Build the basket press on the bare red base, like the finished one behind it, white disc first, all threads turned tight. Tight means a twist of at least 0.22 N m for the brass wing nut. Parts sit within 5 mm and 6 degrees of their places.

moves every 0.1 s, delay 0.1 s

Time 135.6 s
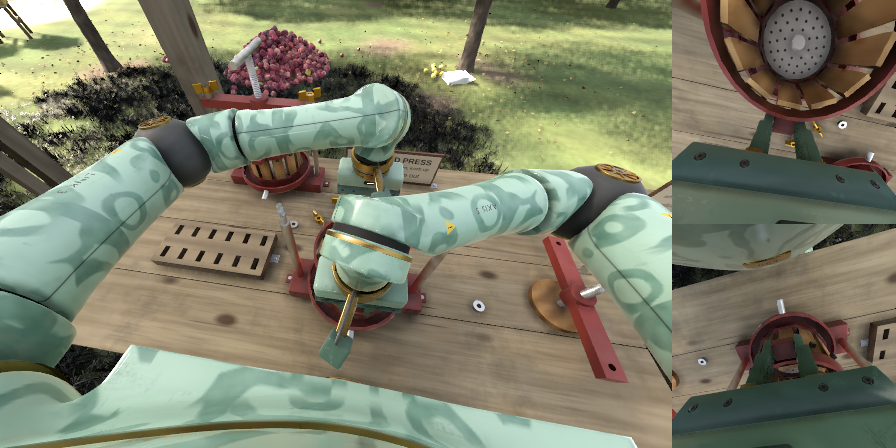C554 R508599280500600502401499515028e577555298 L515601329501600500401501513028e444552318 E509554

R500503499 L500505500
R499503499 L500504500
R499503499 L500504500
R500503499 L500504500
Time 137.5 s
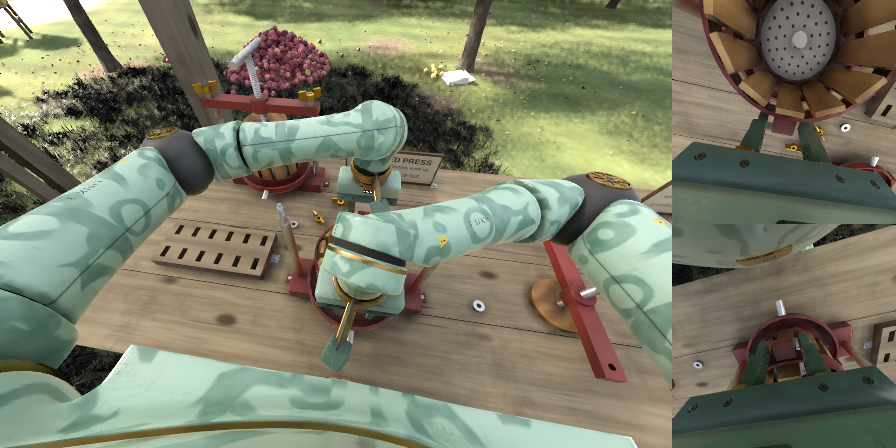C554 R508603280500600504401499515042e578557297 L515606329500600501401500513042e444555317 E509554

R500496500 L500496500
R500487499499500500500 L500490500
R501475499499499500500 L497481503500500499500
R505462501500498500500 L489471509
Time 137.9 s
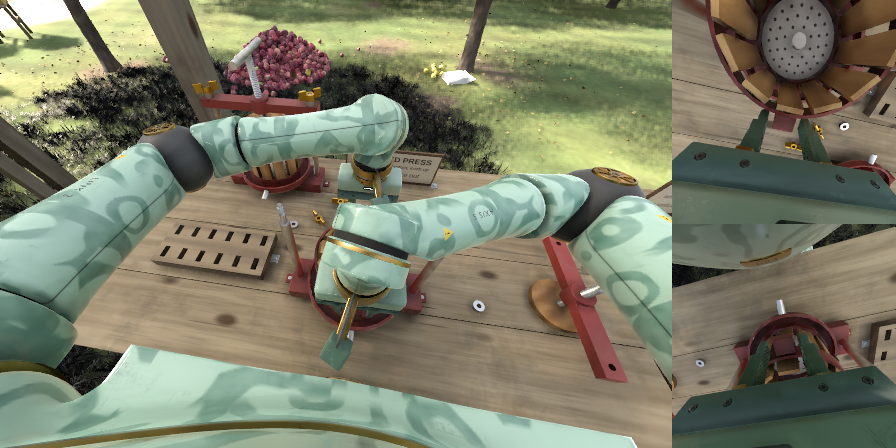C554 R508599280500600503401499515042e577556297 L515603329501600501401501513042e444554317 E509554

R513456502500496500500 L480471517
R526458503499493500500 L471482526
R537466505499489499500 L463493529
R545476507500487499500 L458499525
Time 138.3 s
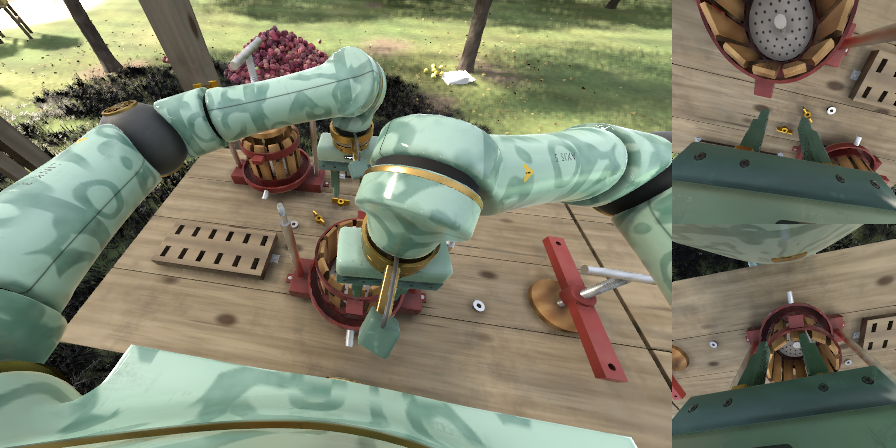C554 R517581282499600503400499506042e584544298 L505593338502600501401501513042e437547319 E509554

R549484507500486500500 L454502518
R552490506499485500500 L451505510
R553496506499484499500 L451507504
R552500507500484499500 L451507500
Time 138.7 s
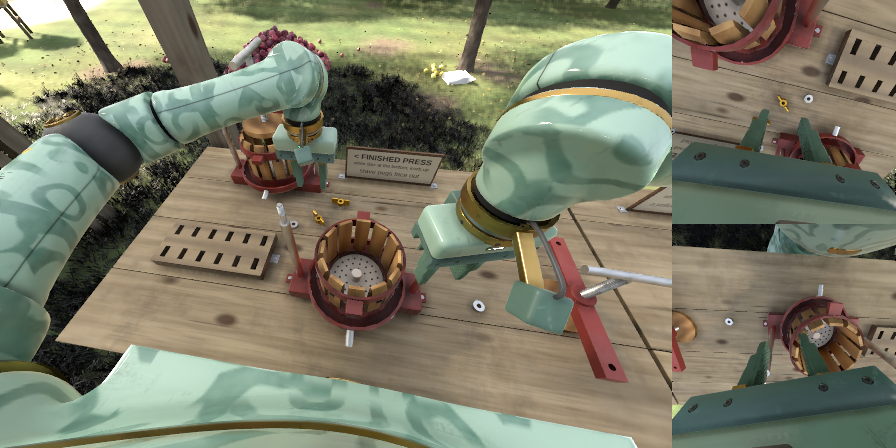C554 R539575285499600502401499484042e607536286 L484594345502600501401501513042e420549316 E509554

R553503507500485500500 L450508498
R553505507500485500500 L450508498
R553507506500484499500 L450507499
R553507507500484499500 L451507499
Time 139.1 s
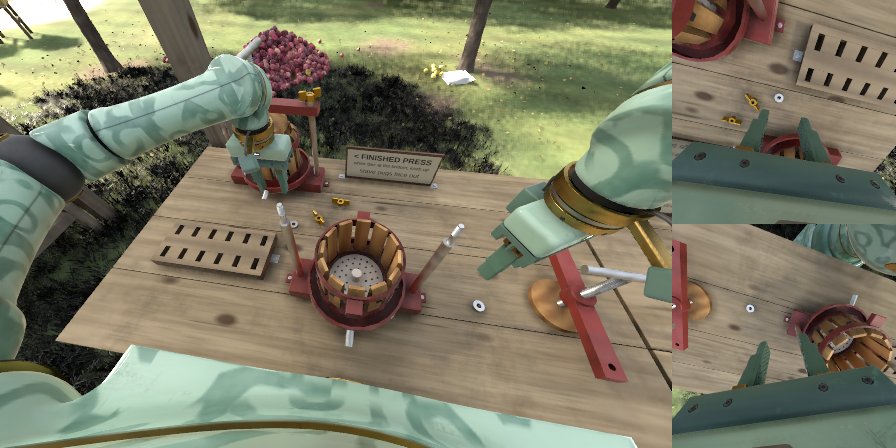C554 R562576288499600502408500461042e627534264 L462598345501600501401501513042e402551308 E509554

R553506507500484500500 L450507500
R553506507500484499500 L452506501499499500500
R553507507500484499500 L459505501
R554507506500483499500 L470504501
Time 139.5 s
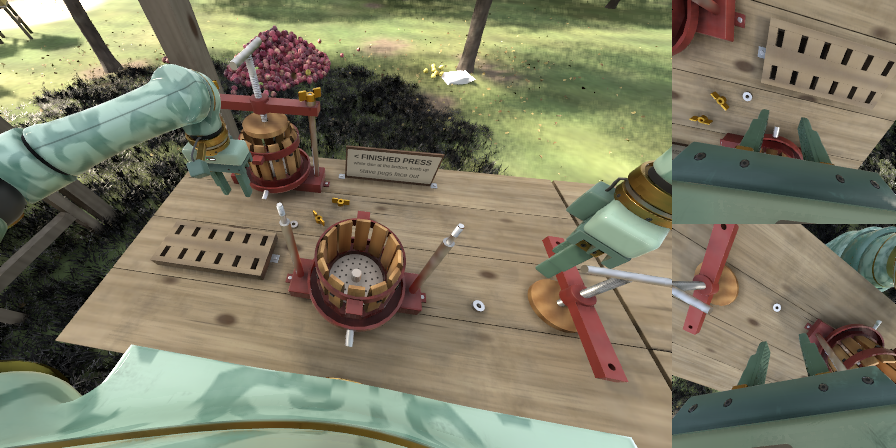C554 R585579291499600501420500440042e636534243 L440601345501600500401501513042e388552297 E509554

R555507506500482499500 L483502500500500501500
R555507506500481499500 L493500500
R555507504500479499500
R554508502501477499500
